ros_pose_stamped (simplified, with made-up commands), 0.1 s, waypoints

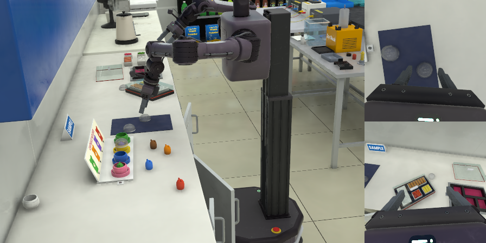R 404 -371 1108, 75 8 -66, 21 -97 11, 110. L 520 78 922, 33 -7 -94, -20 -98 0, 67. Base. Camera 450 2042 1664, -5 -92 -39, -100 8 -6
right_pose: {position: {x: 0.4039, y: -0.3709, z: 1.1084}, orientation: {x: 0.903, y: 0.118, z: 0.413, w: 0.008}}
right_gripper: {position: 0.1100}
left_pose: {position: {x: 0.5197, y: 0.0782, z: 0.9216}, orientation: {x: 0.980, y: -0.099, z: 0.170, w: 0.017}}
left_gripper: {position: 0.0673}
base: {forward: 0.0000, left: 0.0000, turn_left: 0.000}

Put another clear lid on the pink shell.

right_pose: {position: {x: 0.4040, y: -0.3712, z: 1.1083}, orientation: {x: 0.903, y: 0.118, z: 0.413, w: 0.008}}
left_pose: {position: {x: 0.5195, y: 0.0783, z: 0.9199}, orientation: {x: 0.980, y: -0.098, z: 0.170, w: 0.017}}
base: {forward: 0.0005, left: -0.0008, turn_left: 0.000}
